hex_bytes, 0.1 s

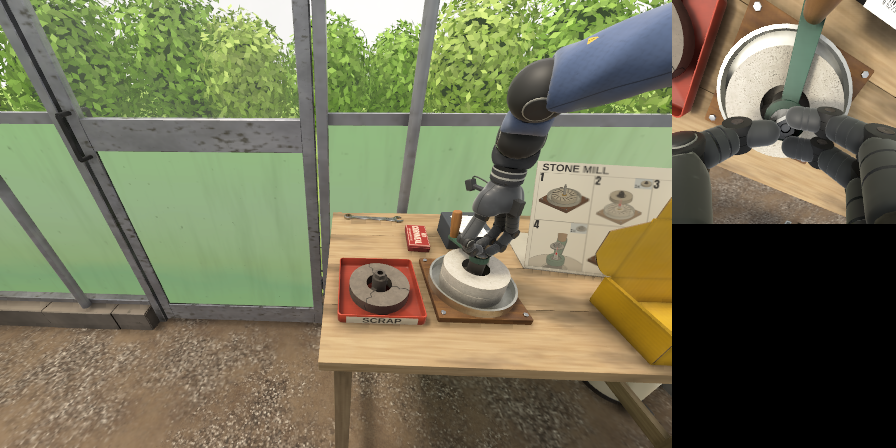R 339 402 507, 1 100 -1, 92 0 39, 3, tips 0 -16 159, 15 11 161, -15 9 161. Base. Head 7 32. Camera 1331, 0 54 84, 100 0 0

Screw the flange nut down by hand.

8067F67FC8047FF972FFF800800800800800800800800800800800800800800
